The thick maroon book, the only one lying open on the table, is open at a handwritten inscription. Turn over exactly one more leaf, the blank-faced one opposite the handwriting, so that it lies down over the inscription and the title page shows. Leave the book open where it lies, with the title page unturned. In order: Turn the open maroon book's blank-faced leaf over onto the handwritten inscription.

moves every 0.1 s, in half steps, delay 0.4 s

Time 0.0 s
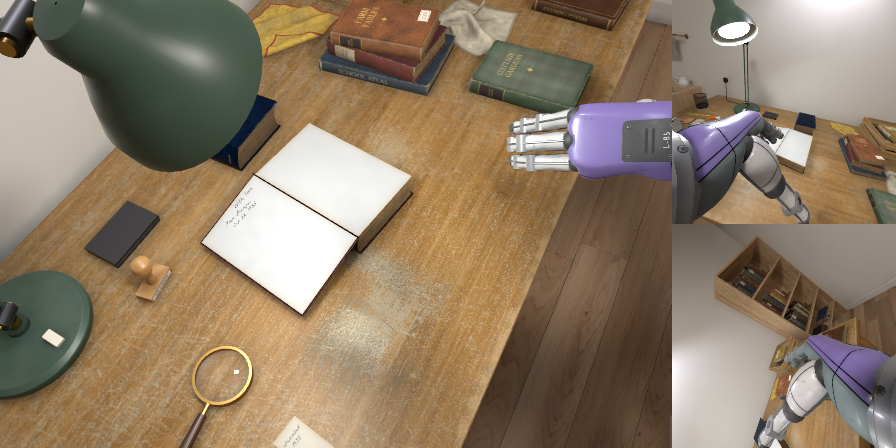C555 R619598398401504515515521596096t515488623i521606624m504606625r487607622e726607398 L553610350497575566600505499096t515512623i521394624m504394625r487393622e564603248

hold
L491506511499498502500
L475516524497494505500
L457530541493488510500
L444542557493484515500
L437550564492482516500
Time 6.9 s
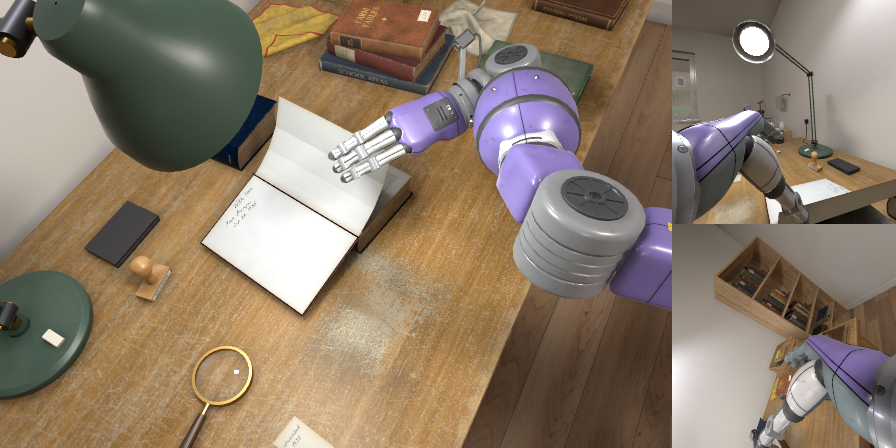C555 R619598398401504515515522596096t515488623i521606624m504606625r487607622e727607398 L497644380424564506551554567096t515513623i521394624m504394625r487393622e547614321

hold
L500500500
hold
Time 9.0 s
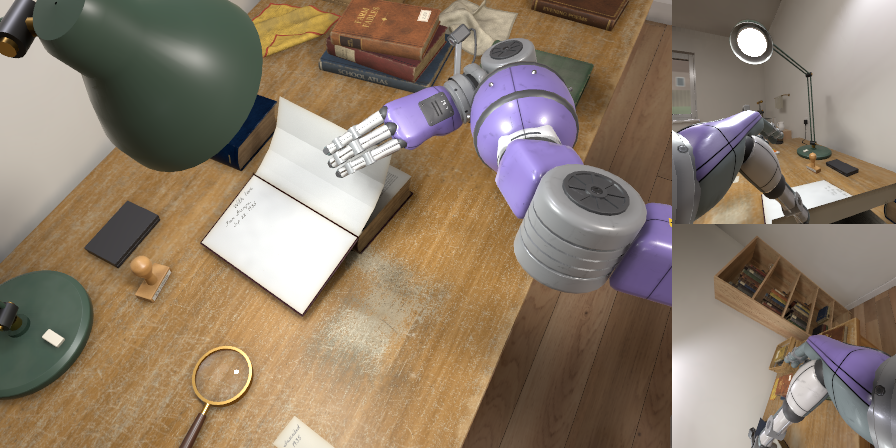C555 R619598398401504515515522596096t515488623i521606624m504606625r487607622e727607398 L495644381424564506551554567096t515513623i521394624m504394625r487393622e547614323

L499500502
hold
hold
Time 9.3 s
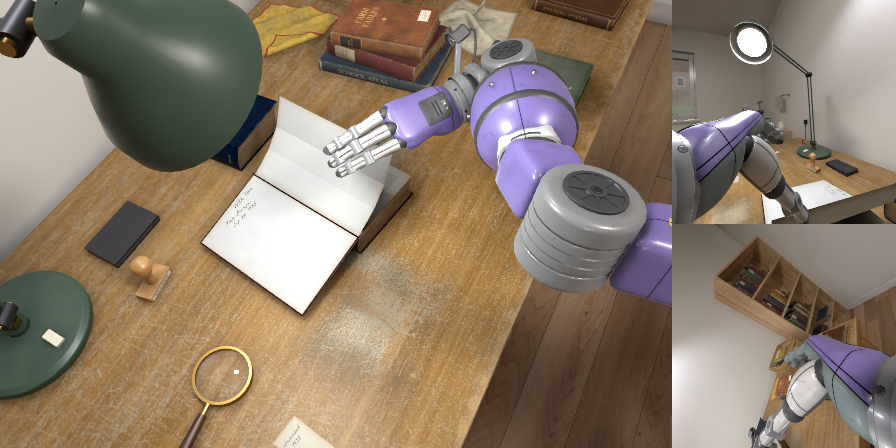C555 R619598398401504515515521596096t515488623i521606624m504606625r487607622e727607398 L495644381424564506551554567096t515513623i521394624m504394625r487393622e547614323

hold
L496500495
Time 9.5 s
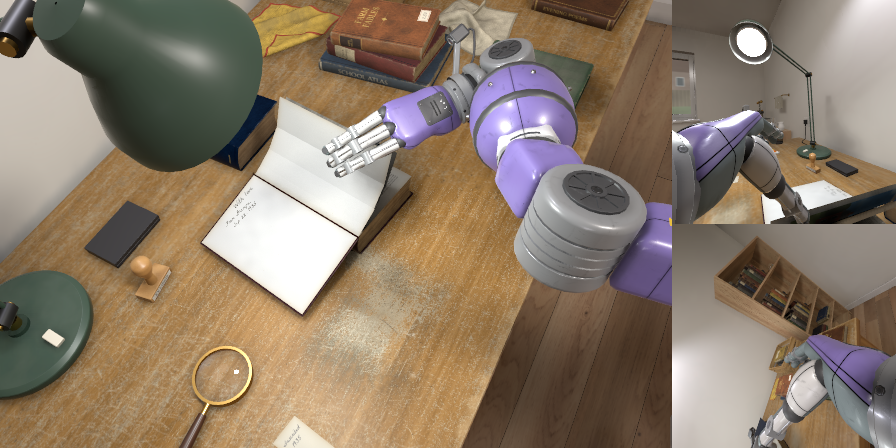C555 R619598398401504515515522596096t515488623i521606624m504606625r487607622e727607398 L495644382424564506551554567096t515513623i521394624m504394625r487393622e547614323

L492500490
L482492479
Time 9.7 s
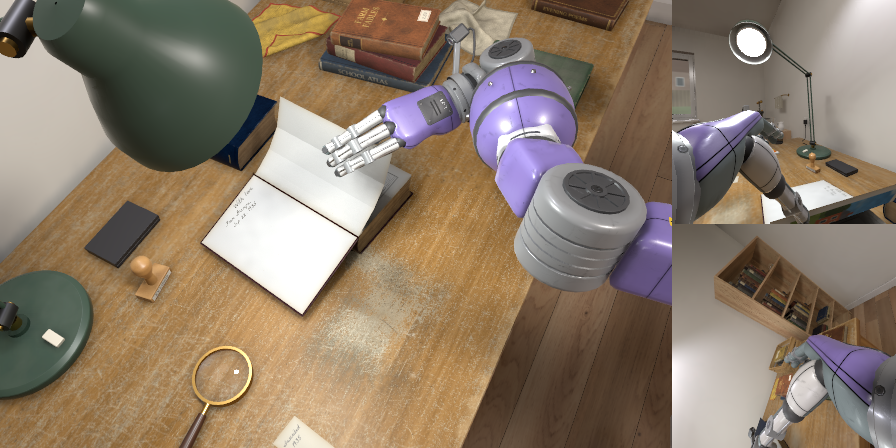C555 R619598398401504515515522596096t515488623i521606624m504606625r487607622e727607398 L495644382424564506551554567096t515513623i521394624m504394625r487393622e547614323

L472484465
L459476450
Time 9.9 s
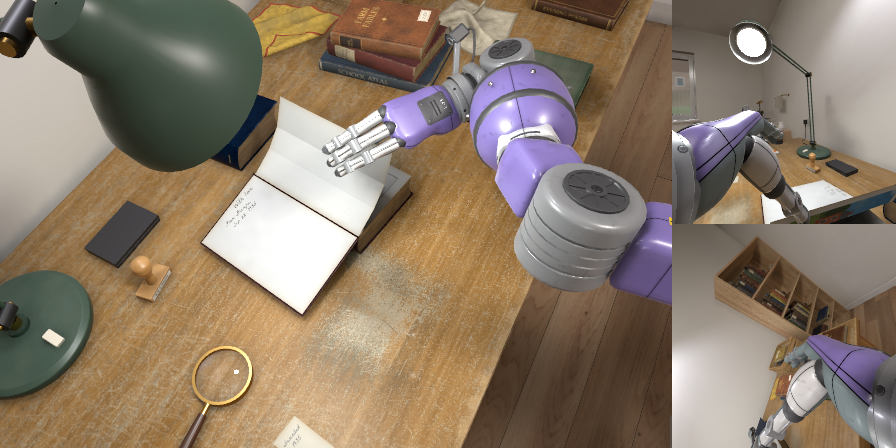C555 R619598398401504515515522596096t515488623i521606624m504606625r487607622e727607398 L495644382424564506551554567096t515513623i521394624m504394625r487393622e547614322

L449474439
L442480427
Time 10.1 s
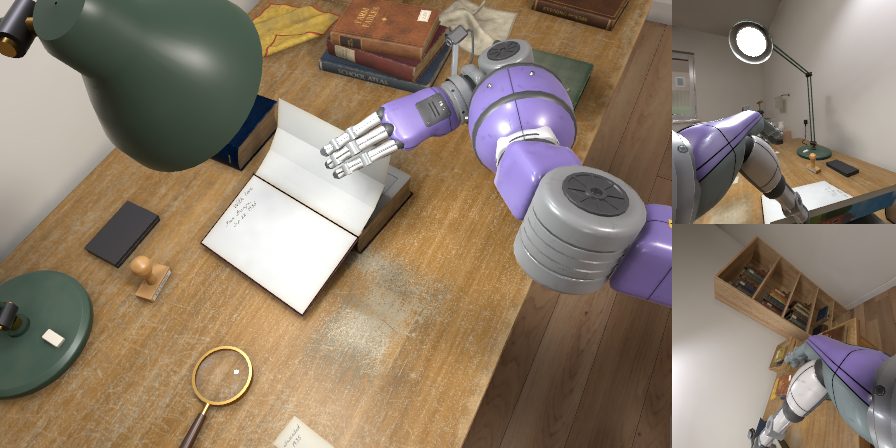C555 R619598398401504515515522596096t515488623i521606624m504606625r487607622e727607398 L494644381424564505550554567096t515513623i521394624m504394625r487393622e547614322

L438492422
L437504424
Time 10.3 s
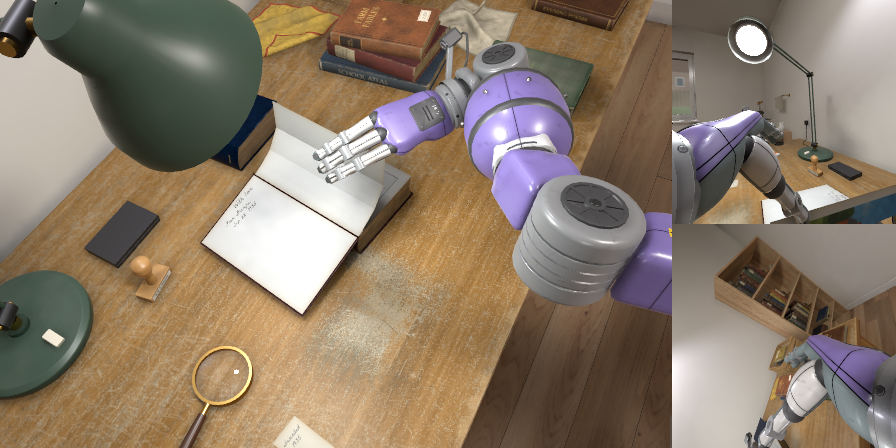C555 R619598398401504515515521596096t515488623i521606624m504606625r487607622e727607398 L490641376424564506551554567096t515513623i521394624m504394625r487393622e545614315

L441514429
Re501500498 L452518441e500512455
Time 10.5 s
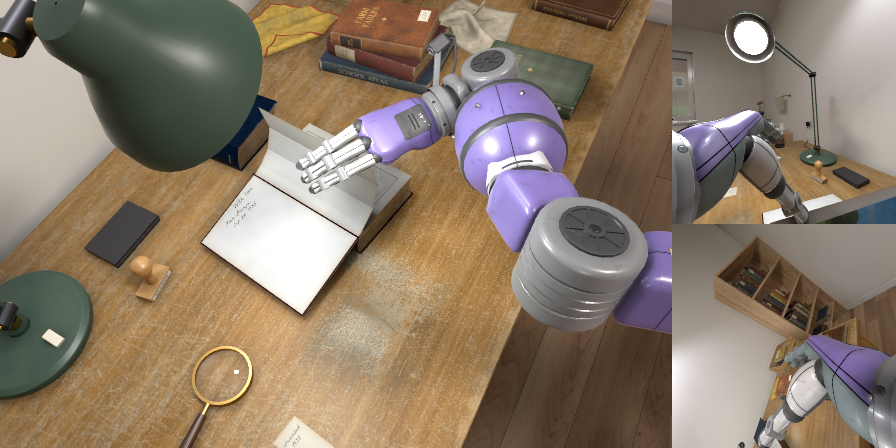C555 R619598398401504515515521596096t515488623i521606624m504606625r487607622e727607398 L484638369424565506551554567096t515512623i521394624m504394625r487393622e544615307

L464518456
L482512476
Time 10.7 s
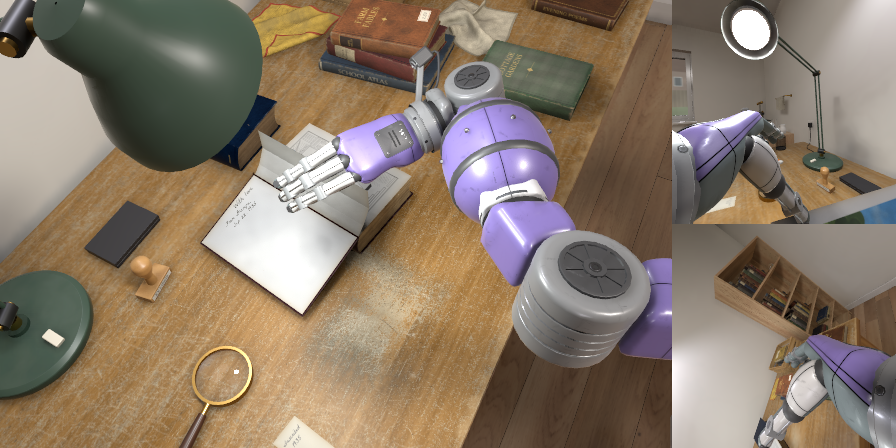C555 R619598398401504515515521596096t515488623i521606624m504606625r487607622e727607398 L478638360424565506551554567096t515512623i521394624m504394625r487393622e543618300

hold
hold
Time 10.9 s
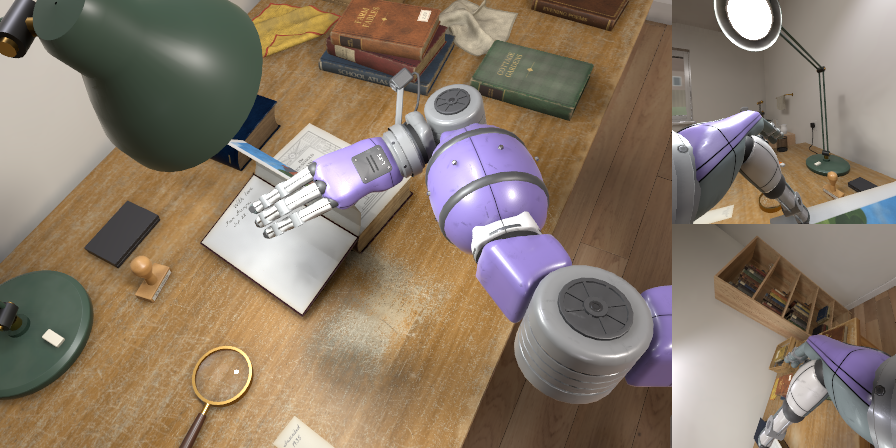C555 R619598398401504515515522596096t515488623i521606624m504606625r487607622e727607398 L471640353424565505551554567096t515512623i521394624m504394625r487393622e543620294

hold
L500500500
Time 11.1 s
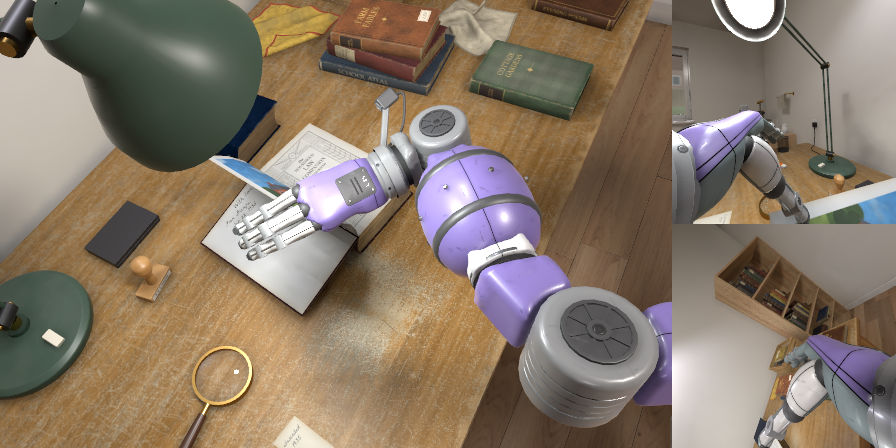C555 R619598398401504515515522596096t515488623i521606624m504606625r487607622e727607398 L468642348424565506551554567096t515512623i521394624m504394625r487393622e543620292

hold
hold
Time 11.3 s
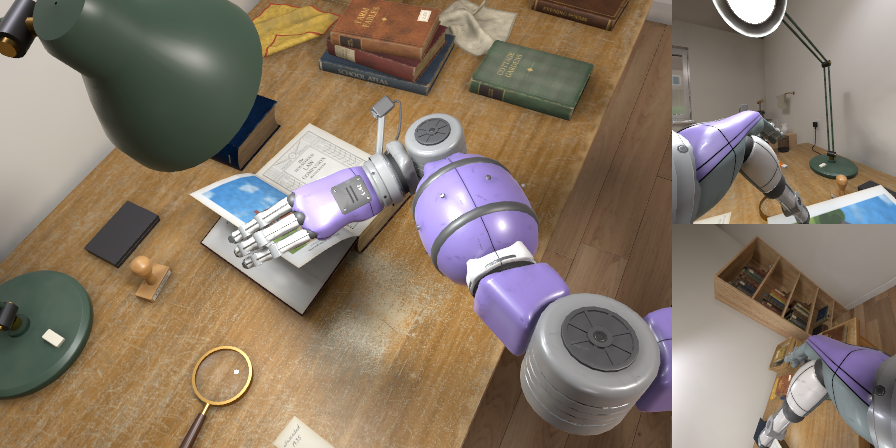C555 R619598398401504515515522596096t515488623i521606624m504606625r487607622e727607398 L468642348424564506551554567096t515512623i521394624m504394625r487393622e543620292

L500484500
L500466500
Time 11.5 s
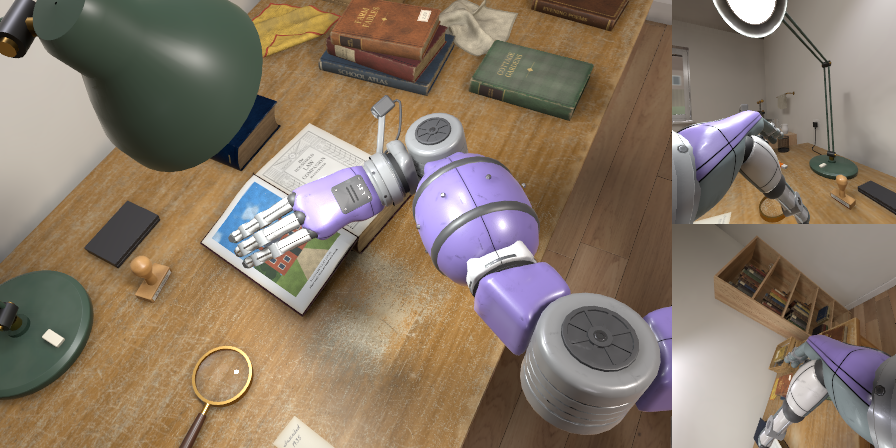C555 R619598398401504515515522596096t515488623i521606624m504606625r487607622e727606398 L468642348424564506551554567096t515512623i521394624m504394625r487393622e543620292

Re501500498 L501448503e502480501
L500438504501500498500
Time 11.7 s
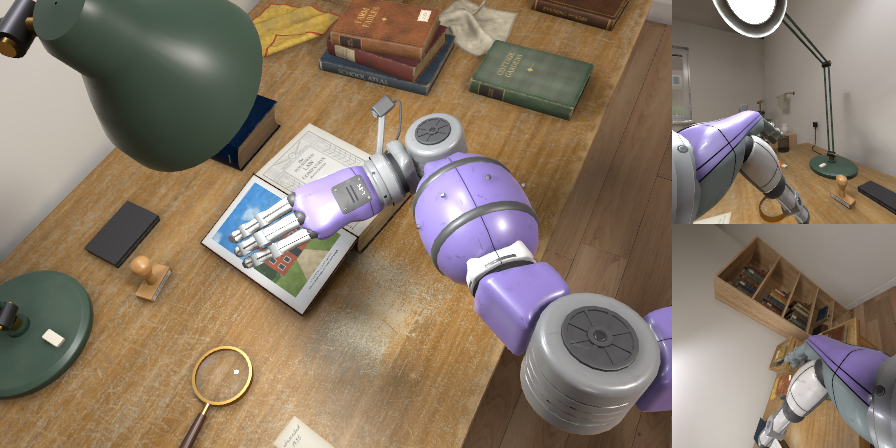C555 R619598398401504515515522596096t515488623i521606624m504606625r487607622e727606398 L468642348424564506551554567096t515512623i521394624m504394625r487393622e543620292

L500444504
L500472500
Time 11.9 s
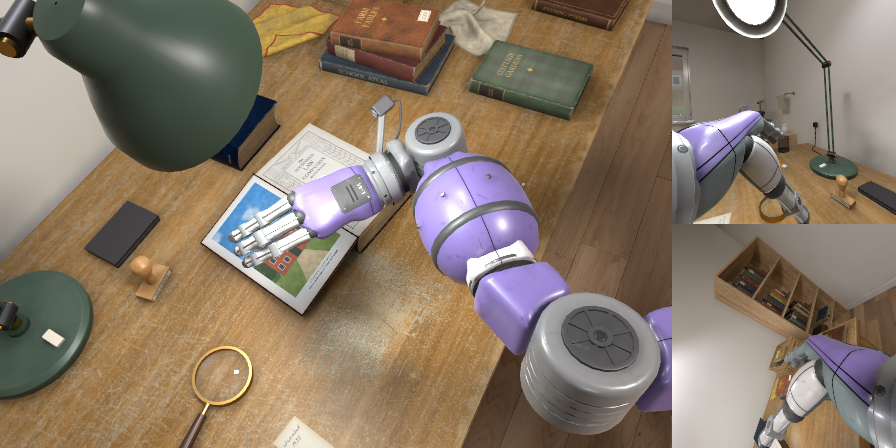C555 R619598398401504515515522596096t515488623i521606624m504606625r487607622e727606398 L468639348424564505551554567096t515512623i521394624m504394625r487393622e543619292

hold
hold
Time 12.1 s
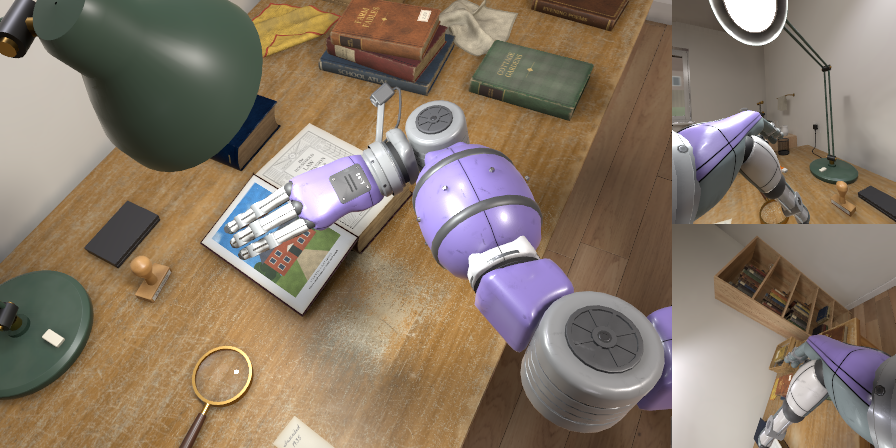C555 R619598398401504515515521596096t515488623i521606624m504606625r487607622e727606398 L468633349424565506551554567096t515512623i521394624m504394625r487393622e543617292

hold
hold
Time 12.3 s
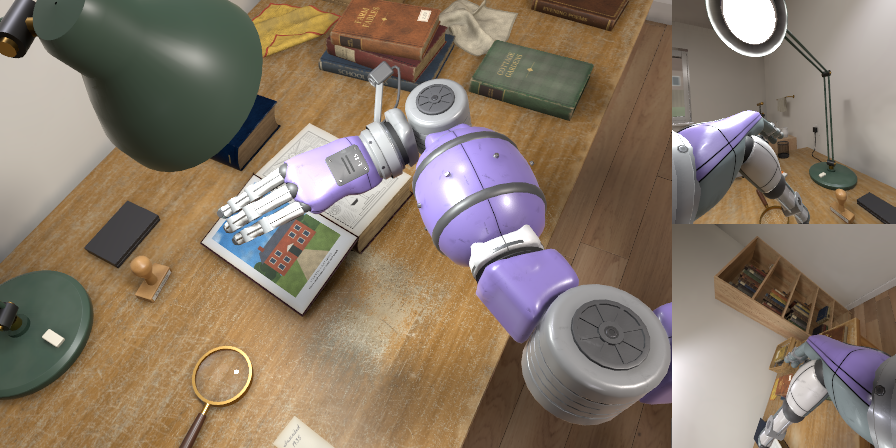C555 R619598398401504515515521596096t515488623i521606624m504606625r487607622e727606398 L468628349424565506551553568096t515512623i521394624m504394625r487393622e543616293

hold
hold
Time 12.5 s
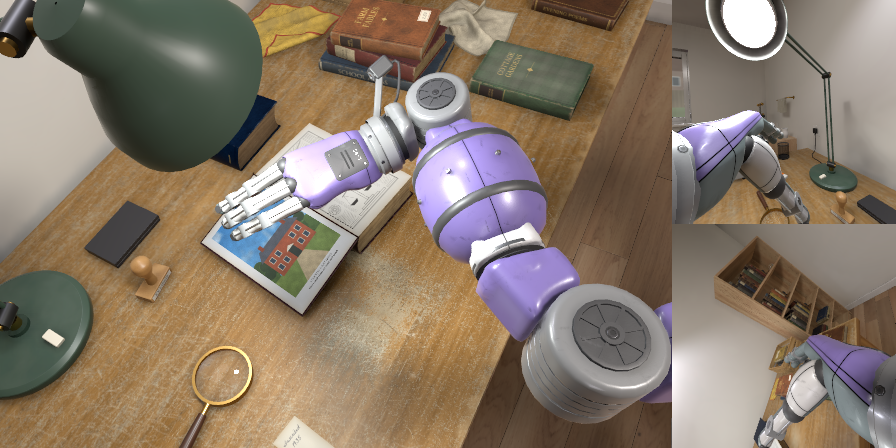C555 R619598398401504515515522596096t515488623i521606624m504606625r487607622e727606398 L468628349424565506551553568096t515512623i521394624m504394625r487393622e543616292

hold
hold
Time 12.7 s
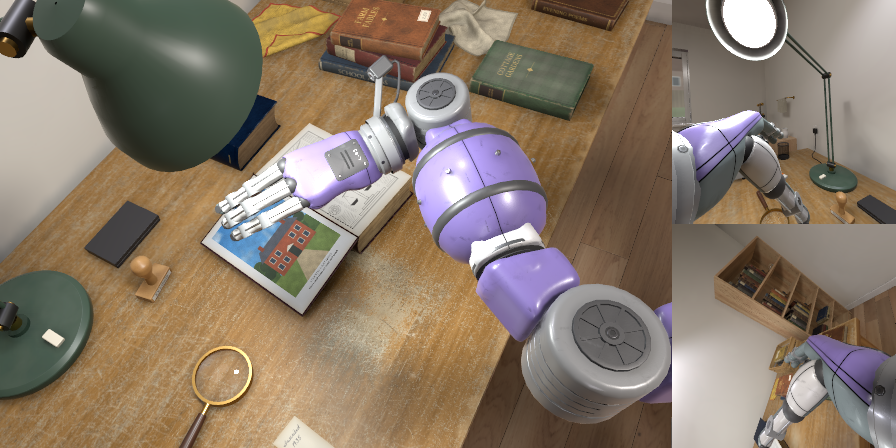C555 R619598398401504515515522596096t515488623i521606624m504606625r487607622e727606398 L468628349424565506551553568096t515512623i521394624m504394625r487393622e543616292

hold
hold
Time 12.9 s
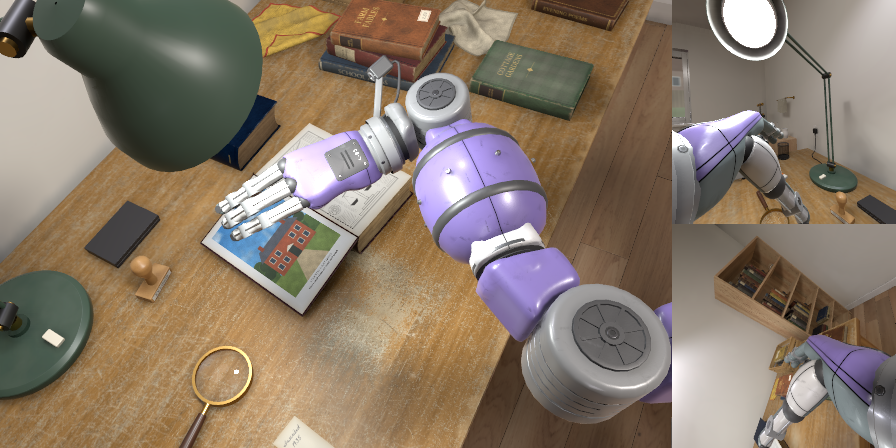C555 R619598398401504515515522596096t515488623i521606624m504606625r487607622e727606398 L468628349424565506551553568096t515512623i521394624m504394625r487393622e543616292

hold
hold
